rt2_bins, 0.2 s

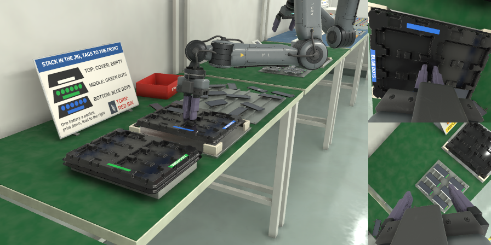R 427 -459 228, 41 -23 -88, -46 -89 2, 94. L 231 538 54, -3 18 -98, 98 17 0, 15. Base. Camera -527 1456 481, 61 -71 -36, -76 -65 1

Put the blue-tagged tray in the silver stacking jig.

0 128 128 128 128 128 128 0 128 128 122 128 128 128 223 128 128 128
